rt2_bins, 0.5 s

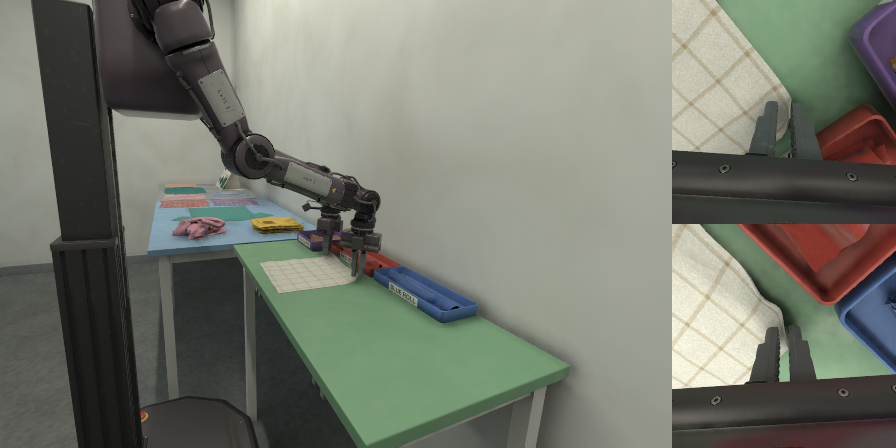R 534 -103 24, -7 0 -100, 74 -67 -5, 8. L 532 119 25, -6 0 -100, 70 71 -4, 12. Base. Camera 79 -933 365, 41 89 -21, 91 -41 3

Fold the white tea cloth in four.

0 130 125 128 128 125 128 198 130 130 127 128 126 128 200 128 128 128
